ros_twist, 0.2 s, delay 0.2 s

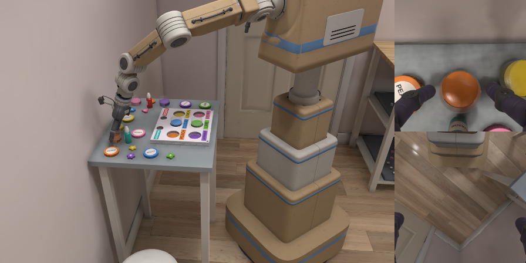R 283 29 1096, 0 0 -100, 0 100 0, 126, tips 0 -74 146, 0 74 147. L 252 756 816, 20 27 -94, 80 -60 0, 57, tips 0 37 146, 0 -37 146. Base. Camera -893 1078 1559, 72 -44 -54, -53 -85 -2

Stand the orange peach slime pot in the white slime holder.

right_twist: {linear: {x: 0.000, y: 0.000, z: 0.000}, angular: {x: 0.00, y: 0.00, z: 0.00}}
right_gripper: {position: 0.126}
right_thumb: {thumb_x: 0.000, thumb_y: 0.000, thumb_z: 0.000}
right_index: {index_x: 0.000, index_y: 0.000, index_z: 0.000}
left_twist: {linear: {x: -0.002, y: 0.000, z: 0.000}, angular: {x: 0.00, y: 0.00, z: 0.00}}
left_gripper: {position: 0.055}
left_thumb: {thumb_x: 0.000, thumb_y: -0.015, thumb_z: 0.000}
left_index: {index_x: 0.000, index_y: 0.013, index_z: 0.000}
cmd_vel: {linear: {x: 0.000, y: 0.000}, angular: {z: 0.00}}
